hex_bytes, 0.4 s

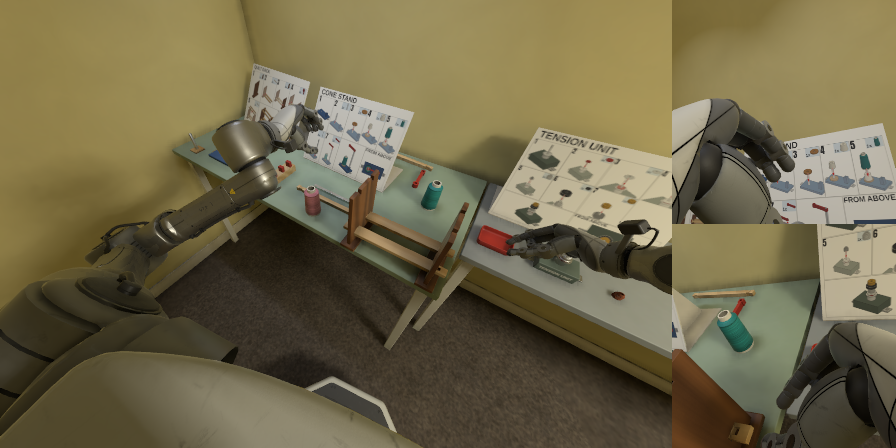R 415 441 317, -71 65 25, 50 23 83, 13, tips 15 30 134, 16 71 135, 7 47 80, -11 43 72. L -54 309 573, 50 73 47, -9 58 -81, 45, tips 14 -20 134, 25 -81 135, 7 -81 135, -11 -82 132. Base. Head 23 49. Camera 614, 0 75 66, 100 0 0

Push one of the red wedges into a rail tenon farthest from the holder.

ABB7808005C57BE92DDF98008008008008008008008008008008008007FC8007FE8008008008FF800800800800800800800800800800800800800800800800800
